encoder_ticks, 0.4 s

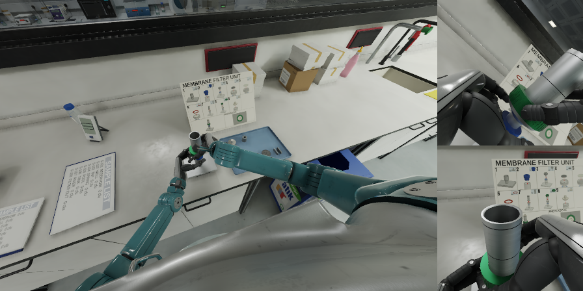R joints 28 28 -56 110 -3 -66 108, 481 -66 151, 32 56 -77, 87 -50 0, 75, tips 15 2 124, 22 92 126, 4 92 125. L joints 12 4 -42 68 33 17 67, 480 -55 113, 37 -93 -2, -93 -37 -1, 47, tips 15 -4 125, 15 -89 125, 6 -43 74. Torso joints 502. Base. Camera 92 -25 653, 59 -20 -78, -33 -95 0
2362,2369,1416,3304,2018,1293,3278,75,15,2,124,22,92,126,4,92,125,2181,2091,1576,2817,2420,2244,2814,47,15,-4,125,15,-89,125,6,-43,74,502,0,0,2048

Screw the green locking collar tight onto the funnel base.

2362,2368,1416,3303,2017,1293,3279,75,15,1,124,22,91,126,4,91,125,2161,2085,1607,2869,2423,2201,2789,47,15,-4,125,15,-89,126,6,-43,75,502,0,0,2048
